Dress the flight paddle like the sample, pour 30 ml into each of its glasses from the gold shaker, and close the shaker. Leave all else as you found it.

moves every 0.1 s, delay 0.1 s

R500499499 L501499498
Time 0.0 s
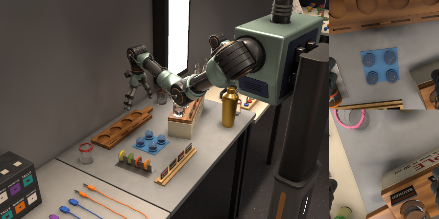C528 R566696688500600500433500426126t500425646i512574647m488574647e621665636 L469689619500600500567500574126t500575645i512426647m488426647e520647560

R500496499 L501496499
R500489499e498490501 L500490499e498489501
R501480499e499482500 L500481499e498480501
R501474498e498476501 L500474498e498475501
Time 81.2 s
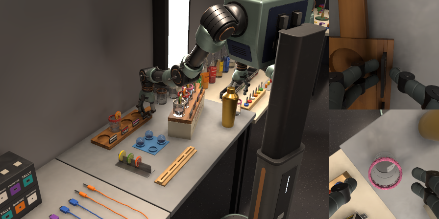C528 R598710680500600500412500453075t500453646i512546647m488546647e647659618 L474728660492600506583510446017t500518646i512484647m488484647e521644595

L501474497t500518500i500481500m500481500
L502474493499501500500
L504481478499505499500i500493500
L506490461498508498500
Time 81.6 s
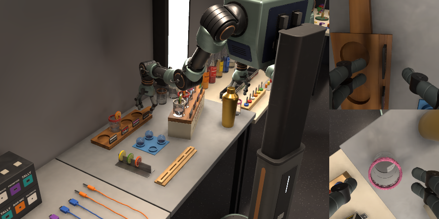C528 R598710680500600500412500453075t500453646i512546647m488546647e647659618 L474719658492600505583509445051t500535646i512466647m488467647e524647592

L507498448498510498500
L507501445498511498500
L507503444497511497500
L507503446497511497500
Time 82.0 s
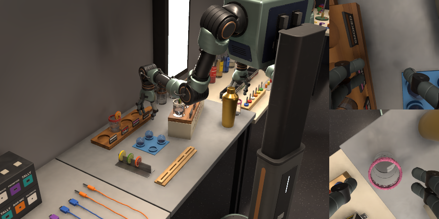C528 R598710680500600500412500453075t500453646i512546647m488546647e647659618 L478719634496600503572505431053t500536646i512465647m488465647e529656570

L506503455498509498500
L505503463498508498500
L503501474499505498500
L503500483499503499500
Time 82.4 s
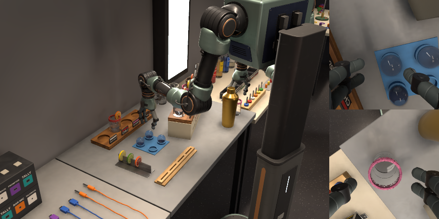C528 R598710680500600500412500453075t500453646i512546647m488546647e647659618 L480720619499600501565501424053t500536646i512465647m488465647e530658558

L502500492
hold
hold
hold
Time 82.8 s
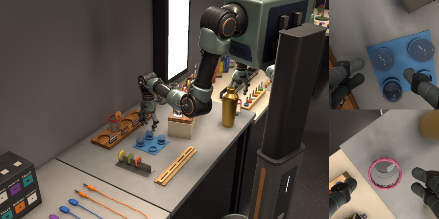C528 R598710680500600500412500453075t500453646i512546647m488546647e647659618 L480720616500600500563500423053t500536646i512465647m488465647e530658554

R500511501
R499522502499500499500
R499527502
R500525501
